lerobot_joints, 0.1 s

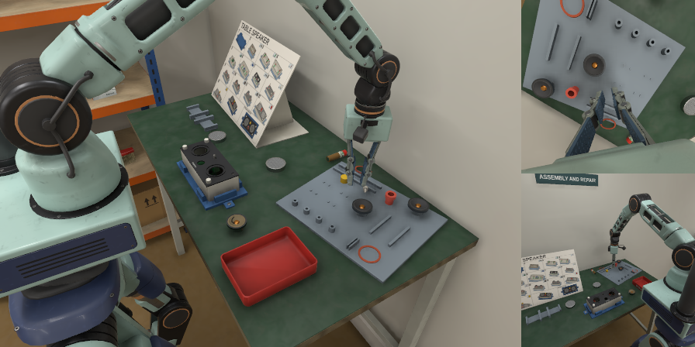R joints -5 57 -7 80 8 44 118, 611 6 69, -1 -1 -100, -84 55 1, 18. Torso joints 415. Base. Camera 119 -537 635, 31 72 -62, 91 -42 -3
{"j1.pos": -5.5, "j2.pos": 56.8, "j3.pos": -7.4, "j4.pos": 80.1, "j5.pos": 8.5, "j6.pos": 44.3, "j7.pos": 118.3, "grip.pos": 13, "t1.pos": 415.1, "forward.pos": 0.0, "left.pos": 0.0, "turn_left.pos": 0.0}

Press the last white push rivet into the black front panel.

{"j1.pos": -5.4, "j2.pos": 60.6, "j3.pos": -9.4, "j4.pos": 74.4, "j5.pos": 11.2, "j6.pos": 45.8, "j7.pos": 124.9, "grip.pos": 13, "t1.pos": 415.0, "forward.pos": -0.1, "left.pos": 0.0, "turn_left.pos": 0.0}
